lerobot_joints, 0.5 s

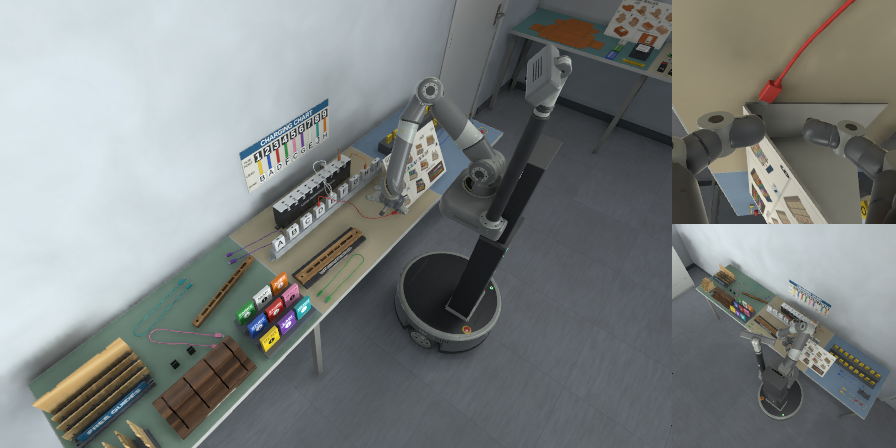R joints 3 49 49 132 125 -73 -53, 380 143 57, 13 -41 -90, 99 2 13, 29, tips 0 -27 158, 30 125 157, 0 25 160, -30 125 156. Torso joints 798. Base. Camera -186 1324 1442, 40 -51 -76, -79 -61 0
{"j1.pos": 2.9, "j2.pos": 49.2, "j3.pos": 49.0, "j4.pos": 131.7, "j5.pos": 124.7, "j6.pos": -72.7, "j7.pos": -53.5, "grip.pos": 19, "thumb_x.pos": 0.0, "thumb_y.pos": -27.0, "thumb_z.pos": 157.7, "index_x.pos": 30.3, "index_y.pos": 124.7, "index_z.pos": 156.9, "middle_x.pos": 0.0, "middle_y.pos": 25.2, "middle_z.pos": 160.3, "ring_x.pos": -30.3, "ring_y.pos": 124.7, "ring_z.pos": 156.5, "t1.pos": 798.3, "forward.pos": 0.0, "left.pos": 0.0, "turn_left.pos": 0.0}

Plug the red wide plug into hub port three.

{"j1.pos": 2.5, "j2.pos": 52.0, "j3.pos": 47.4, "j4.pos": 130.3, "j5.pos": 124.2, "j6.pos": -72.6, "j7.pos": -54.8, "grip.pos": 19, "thumb_x.pos": 0.0, "thumb_y.pos": -26.4, "thumb_z.pos": 157.7, "index_x.pos": 30.3, "index_y.pos": 124.3, "index_z.pos": 156.4, "middle_x.pos": 0.0, "middle_y.pos": 24.7, "middle_z.pos": 160.2, "ring_x.pos": -30.3, "ring_y.pos": 125.2, "ring_z.pos": 156.1, "t1.pos": 798.3, "forward.pos": -0.1, "left.pos": 0.0, "turn_left.pos": 0.0}
